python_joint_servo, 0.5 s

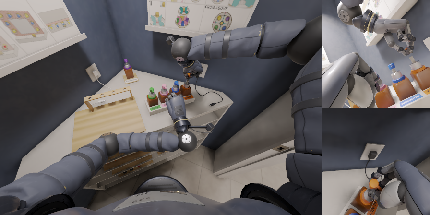R joints 113 24 -118 93 -106 89 -47, 618 -168 1032, 19 6 -98, 45 -89 3, 0, tips 16 42 121, 29 67 128, 5 46 120, -10 44 55, -22 42 50. L joints 43 -1 -86 104 -55 -103 81, 495 -87 998, 86 6 -51, -50 -16 -85, 0, tips 21 -44 80, 18 -47 124, 6 -44 74, -10 -41 66, -22 -39 60. Torso joints 689. Camera 125 -2 1394, 62 -3 -78, -4 -100 0
right.servo_j([1.976, 0.416, -2.053, 1.616, -1.851, 1.550, -0.812])
right.gripper.move(0.000)
right.move_thumb(0.016, 0.042, 0.121)
right.move_index(0.029, 0.067, 0.128)
right.move_middle(0.005, 0.046, 0.120)
right.move_ring(-0.010, 0.044, 0.055)
right.move_little(-0.022, 0.042, 0.050)
left.servo_j([0.752, -0.009, -1.496, 1.810, -0.964, -1.805, 1.413])
left.gripper.move(0.000)
left.move_thumb(0.021, -0.044, 0.080)
left.move_index(0.018, -0.047, 0.124)
left.move_middle(0.006, -0.044, 0.074)
left.move_ring(-0.010, -0.041, 0.066)
left.move_little(-0.022, -0.039, 0.060)
torso.move(0.689)

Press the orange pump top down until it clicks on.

right.servo_j([1.997, 0.588, -2.108, 1.905, -2.207, 1.346, -0.691])
right.move_thumb(0.017, 0.069, 0.107)
right.move_index(0.018, 0.032, 0.112)
right.move_middle(0.006, 0.055, 0.127)
left.servo_j([0.739, -0.002, -1.489, 1.820, -0.981, -1.801, 1.403])
left.move_index(0.017, -0.048, 0.124)
left.move_middle(0.006, -0.043, 0.075)
left.move_ring(-0.010, -0.040, 0.067)
left.move_little(-0.022, -0.039, 0.059)
